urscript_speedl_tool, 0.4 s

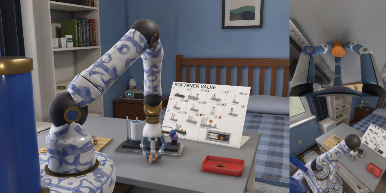R 27 487 1222, 0 100 0, -89 0 -45, 36, tips 0 -25 146, 23 14 147, -22 13 147. Base. Camera 510, 0 19 98, 100 2 0

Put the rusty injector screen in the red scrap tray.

speedl(in_tool([-0.020, -0.018, -0.122, 0.00, 0.00, 0.23]), a=5)
rq_move(173)
set_thumb([0.000, -0.009, 0.000])
set_index([0.008, 0.004, 0.000])
set_middle([-0.011, 0.007, 0.001])
set_base([0.000, 0.000, 0.000])
